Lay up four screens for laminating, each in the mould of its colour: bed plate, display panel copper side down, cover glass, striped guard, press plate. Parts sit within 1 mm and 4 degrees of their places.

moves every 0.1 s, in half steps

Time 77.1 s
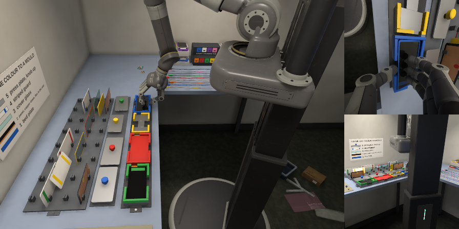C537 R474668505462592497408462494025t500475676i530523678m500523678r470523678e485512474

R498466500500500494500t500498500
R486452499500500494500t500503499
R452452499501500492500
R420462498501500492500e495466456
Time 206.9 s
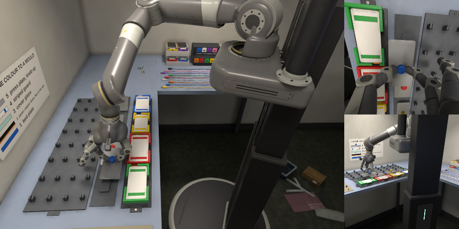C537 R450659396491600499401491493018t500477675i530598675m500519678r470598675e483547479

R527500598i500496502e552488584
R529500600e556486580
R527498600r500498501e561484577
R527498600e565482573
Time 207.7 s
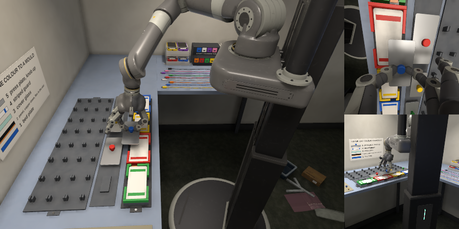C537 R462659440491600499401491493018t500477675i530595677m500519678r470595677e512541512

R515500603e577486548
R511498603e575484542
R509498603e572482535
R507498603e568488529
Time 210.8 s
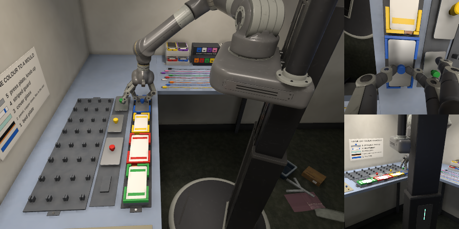C537 R466665505493600499401493493019t500477676i530595677m500519678r470595677e549540528

R500502500t500498500m500501500
Rt500497500m500503500
R500498500t500496500m500503500
R500490500t500493500i500509496m500508500r500508496e506502502
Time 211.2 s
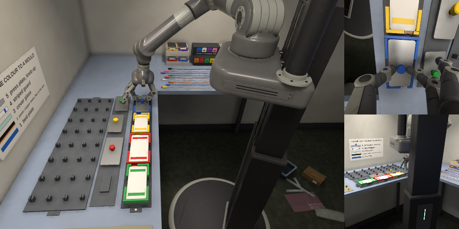C537 R466664505493600499401493493026t500473676i530595676m500522678r470595676e549540528

R500474500t500495500i500517491r500517491
R496462500t500497500i500521487m500505500r500522486
R469464506500498500500i500519487r500519487
R439476510500496500500
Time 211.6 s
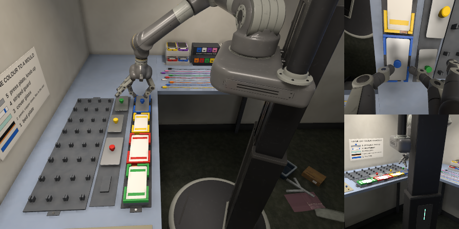C537 R461657506493600499401493492035t500470676i530618663m500528678r470616664e549537527

R417492514500494502500i500509493r500508493e447520488
R411504516500494502500e441536486
R417510514500494502500i500503497r500505496
R427514513r500503497
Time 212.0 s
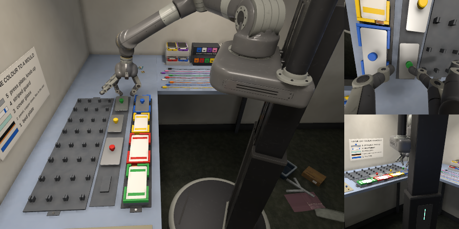C537 R443658509492600498401492487035t500470676i530622659m500528678r470620662e536542524

R449518506502498502500i500503497
R472516502502498502500r500505496
R490510501i500504496r500505496
hold
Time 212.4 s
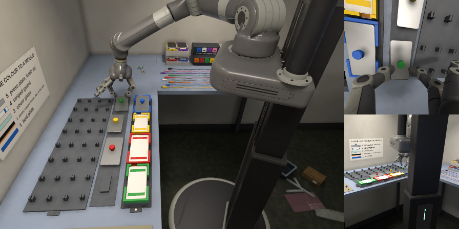C537 R437661509492600499401492486036t500470676i530622659m500528678r470622660e529546521

R500500500r500504496
Ri500504496
hold
hold
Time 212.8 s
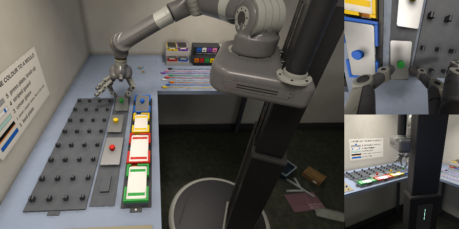C537 R437661509491600499401491486036t500470676i530622660m500528678r470624657e529546521

R500514500t500505500i500503497m500495500
R500528500
R498532500t500505500m500495500
R498526500t500505500m500495500
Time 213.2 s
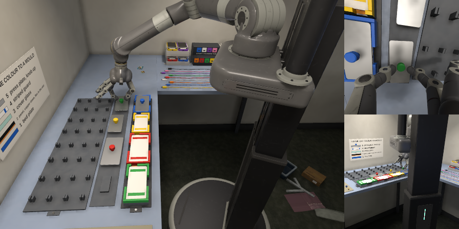C537 R437667509492600499401491486026t500474676i530621660m500524678r470624657e528549521

R500518498t500505500m500495500
R502510500t500505500m500495500
R500504500t500501500m500499500
R500502500t500504498i500502498m500492497r500498502
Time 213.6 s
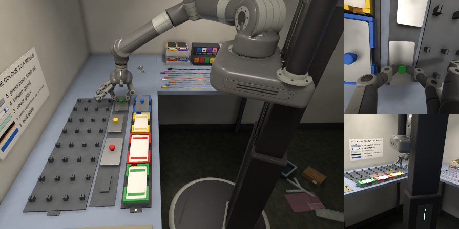C537 R437668509491600499401491486021t500477676i530621660m500521679r470624657e528551520

Rt500508497i500498501m500485494r500493506
Rt500511496i500495504m500482493
Ri500493505r500492506
Ri500495504m500482493r500492506
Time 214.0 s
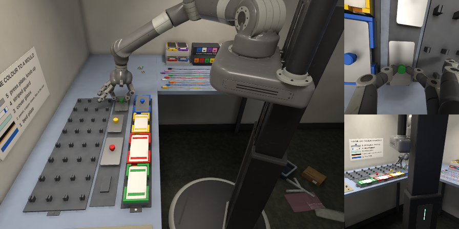C537 R437669509491600499401491486019t500478675i530611668m500520678r470616663e528551520

R500498500i500497502r500492506
R500486500i500499500r500492505
R500472496t500511496r500492505e508484505
R507456480i500501499r500492505e512470507
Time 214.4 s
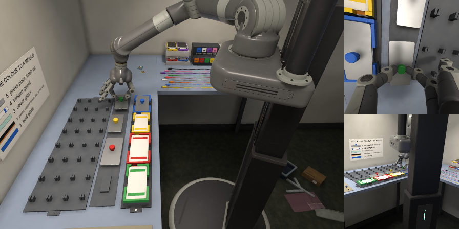C537 R437665509491600499401491486018t500478675i530603673m500520678r470607670e529549521

R517448459r500492505e515460509
R527464432500502500500r500492505
R537488408
R539496401500504500500
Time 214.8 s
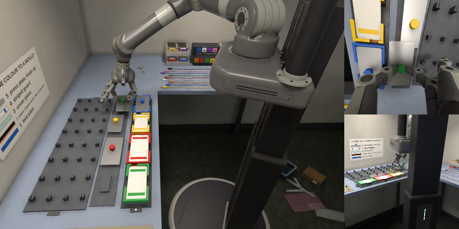C537 R443659492491600499401491488018t500478675i530603673m500520678r470599675e530541522

R539500399e484482493
R539500399498502498500e484488493
R541500399498504498500e479490490
R539500399e471492486
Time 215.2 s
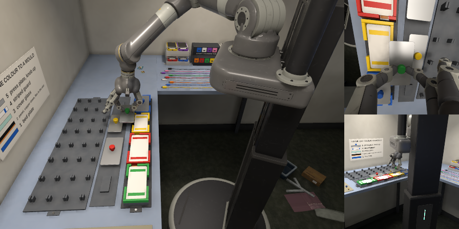C537 R452658470491600499401491491018t500478675i530603673m500520678r470598676e527537520

R537498398500502500500e463492481
R539500399498502498500e461500479
R535498398498502498500e458502477
R534500396e448510468
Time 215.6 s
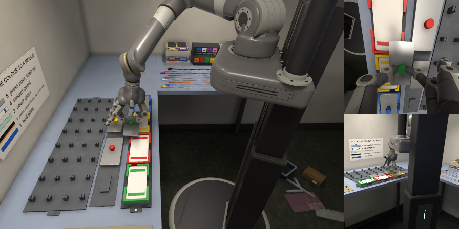C537 R460659447491600499401491492018t500478675i530603673m500520678r470598676e518537516

R530500396500502500500e441506462
R528500396e437508455
R524498393e436516449
R520498393e434516443
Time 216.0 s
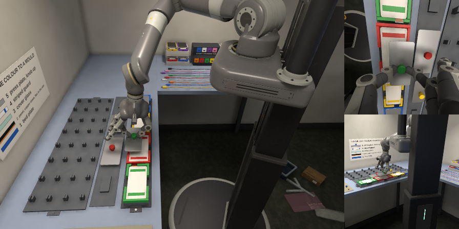C537 R466659424491600500401491493018t500478675i530603673m500520678r470598676e504539506

R520500393e431516435
R520500393e433520425
R520498393e437518423
R520498393e440516415
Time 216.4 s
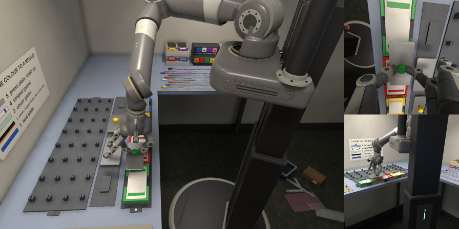C537 R470659404491600500401491493018t500478675i530603673m500520678r470598676e489543490

R520498395e444514410
R517498401e454516416
R517502411e462514419
R512510439e476518442
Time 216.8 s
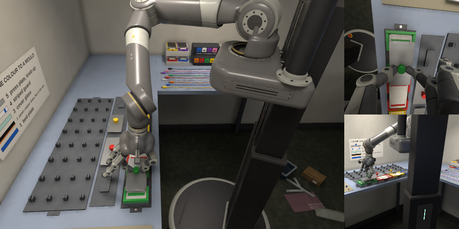C537 R474659380492600500401492493018t500478675i530603673m500520678r470598676e478546470

R506518468
R503514490
hold
hold
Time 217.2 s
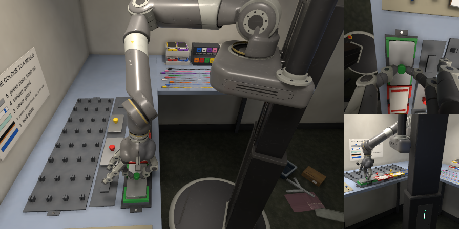C537 R475662377492600500401492493018t500478675i530603673m500520678r470598676e477549466

hold
R498498500
hold
R500498500
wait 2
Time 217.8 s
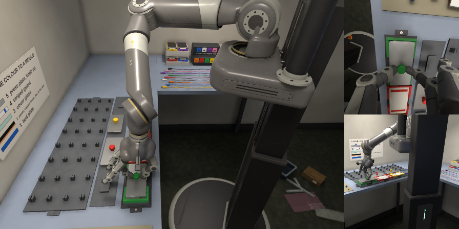C537 R475662377491600499401491493018t500478675i530603673m500520678r470598676e477549466

R500504500
R500508500498500498500
R500508500
R500506502
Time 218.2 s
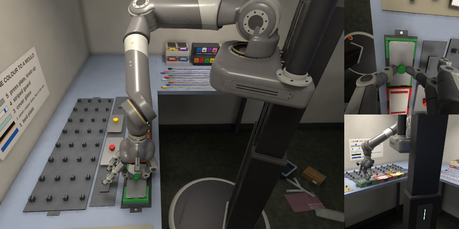C537 R474663377492600499401492493018t500478675i530603674m500520678r470598676e477550467

R500506500
R500506500
hold
hold
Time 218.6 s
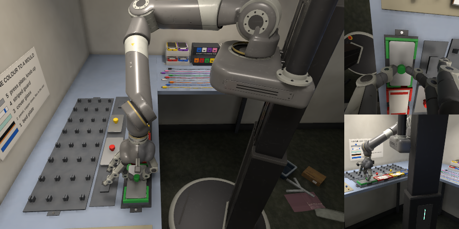C537 R474664377492600499401492493018t500478676i530603674m500519677r470598676e477551466

Rm500484494r500500499
hold
Rt500509497i500504497m500488496
R500502500t500503499i500502499m500496499r500501500
Rt500499500i500501500m500501500
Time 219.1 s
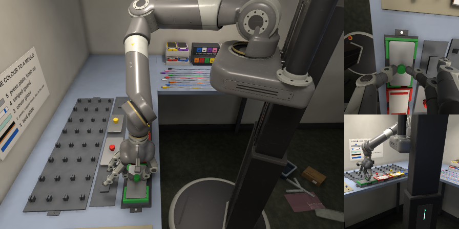C537 R474664377492600499401492493019t500477676i530602674m500519677r470597675e477551466

R500504500t500498500m500502500r500500501
Rt500497500m500503500
R500498500t500496500i500499500m500504500
R500490500t500494500i500511493m500507500r500512492
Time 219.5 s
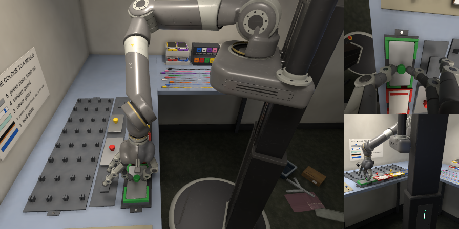C537 R474665377492600499401492493025t500474676i530602674m500522678r470598676e477551466

R500472500i500514491r500518488e501486508
R498460506t500497500i500513491r500519487
R480462529i500508494r500515489
R462474553i500508493r500510492e520474550
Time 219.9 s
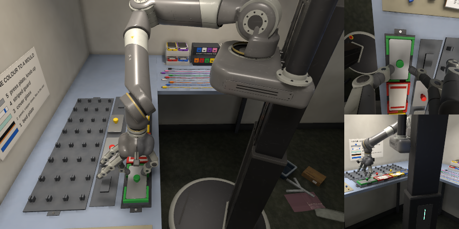C537 R473658380492600499401492493035t500469676i530616664m500528678r470618663e478545470

R449490570i500508493r500507495e530490562
R446500578i500505496e534498563
R444504580e534494559
R444506578502502502500i500505496e532496552
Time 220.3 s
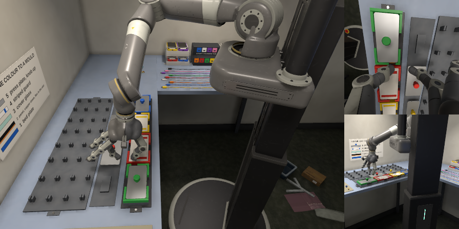C537 R461657396493600498401492493036t500469676i530622659m500528678r470624657e485544484

R442506580e533500548
R444506578e531502542
R447508572e527502536
R451510561e522506528
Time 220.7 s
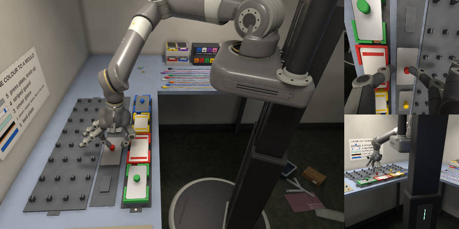C537 R449658413492600499401492494036t500469676i530623658m500528678r470624657e492544493

R465514540e511510513
R479516518e504512504
R490512505
hold
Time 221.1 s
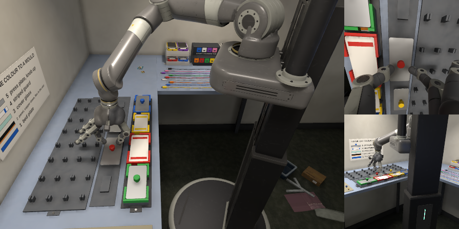C537 R443661419492600499401492494036t500469676i530623658m500528678r470624657e493547495

hold
hold
hold
R500514500t500504500m500497500
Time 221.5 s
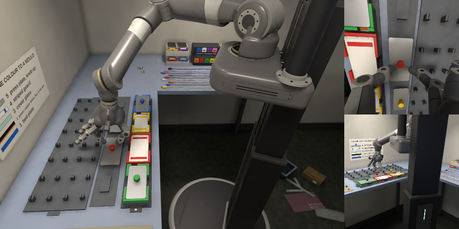C537 R443662419491600499401491494036t500469676i530623658m500528678r470624657e493546495

R502528500t500505500m500496500
R502530500t500505500
R500526500t500505500m500496500e502524498
R500518500t500505500m500496500
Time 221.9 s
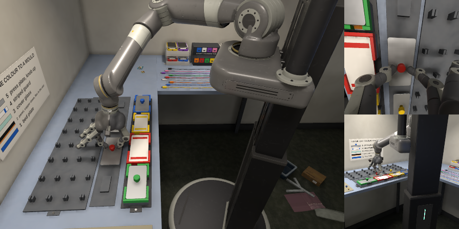C537 R443668419492600499401492494025t500475676i530623658m500524678r470624657e493551494

R500510500t500505500m500496500
Rt500505500m500496500
Rt500501500m500499500
R500500500t500504498i500500499m500493497r500498502
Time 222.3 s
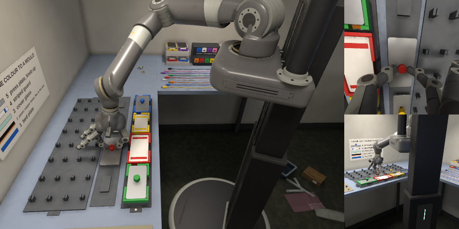C537 R443668419492600499401492494021t500478676i530623659m500522678r470624657e493552494

Rt500508497i500496503m500486495r500494505
Rt500511495i500492506m500483493r500493506
Ri500493506r500492506
R500498500t500511496i500495503m500483494r500492506
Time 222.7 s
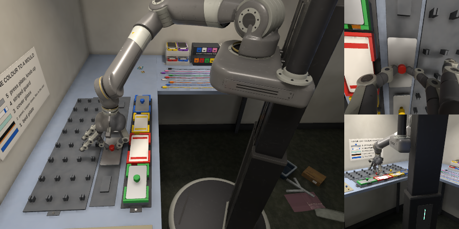C537 R443669419492600499401492494018t500479675i530611668m500521677r470616664e493552494

R500488500i500498502r500492506
R504476500i500497502r500492505
R522462502i500493504r500492505
R544456503i500494503r500492505e516464523
